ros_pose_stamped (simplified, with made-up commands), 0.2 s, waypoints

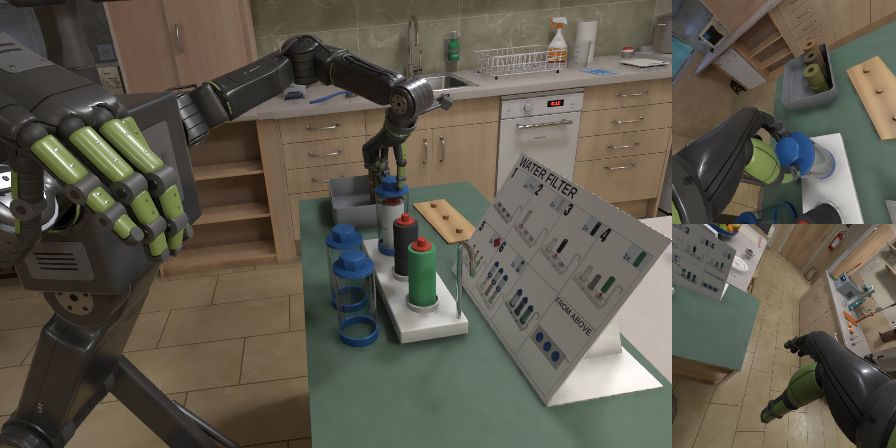R 309 -382 462, 0 0 -100, 100 0 0, 96, tips 15 -12 123, 21 106 124, 4 106 125, -13 107 122, -28 104 102. L 435 381 212, 1 -1 -100, 65 -76 1, 43, tips 15 -14 125, 24 -72 126, 7 -72 126, -10 -40 66, -21 -39 59. Base. Camera 543 -652 595, -21 88 -42, 98 19 -9
right_pose: {position: {x: 0.3089, y: -0.3824, z: 0.4623}, orientation: {x: -0.707, y: -0.707, z: 0.000, w: 0.001}}
right_gripper: {position: 0.0960}
right_thumb: {thumb_x: 0.0149, thumb_y: -0.0120, thumb_z: 0.1231}
right_index: {index_x: 0.0211, index_y: 0.1056, index_z: 0.1242}
right_middle: {middle_x: 0.0039, middle_y: 0.1063, middle_z: 0.1253}
right_ring: {ring_x: -0.0125, ring_y: 0.1067, ring_z: 0.1216}
right_little: {little_x: -0.0282, little_y: 0.1044, little_z: 0.1022}
left_pose: {position: {x: 0.4350, y: 0.3810, z: 0.2121}, orientation: {x: 0.937, y: 0.350, z: 0.004, w: 0.005}}
left_gripper: {position: 0.0430}
left_thumb: {thumb_x: 0.0155, thumb_y: -0.0139, thumb_z: 0.1249}
left_index: {index_x: 0.0240, index_y: -0.0717, index_z: 0.1261}
left_middle: {middle_x: 0.0065, middle_y: -0.0721, middle_z: 0.1256}
left_ring: {ring_x: -0.0097, ring_y: -0.0401, ring_z: 0.0657}
left_little: {little_x: -0.0211, little_y: -0.0389, little_z: 0.0593}
base: {forward: 0.0000, left: 0.0000, turn_left: 0.000}

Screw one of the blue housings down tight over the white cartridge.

right_pose: {position: {x: 0.3094, y: -0.3826, z: 0.4621}, orientation: {x: -0.707, y: -0.707, z: 0.000, w: 0.001}}
left_pose: {position: {x: 0.4358, y: 0.3802, z: 0.2122}, orientation: {x: 0.978, y: 0.208, z: 0.007, w: 0.007}}
left_gripper: {position: 0.0254}
left_thumb: {thumb_x: 0.0155, thumb_y: -0.0287, thumb_z: 0.1228}
left_index: {index_x: 0.0230, index_y: -0.0658, index_z: 0.1240}
left_middle: {middle_x: 0.0066, middle_y: -0.0653, middle_z: 0.1239}
left_ring: {ring_x: -0.0097, ring_y: -0.0401, ring_z: 0.0627}
left_little: {little_x: -0.0206, little_y: -0.0389, little_z: 0.0568}
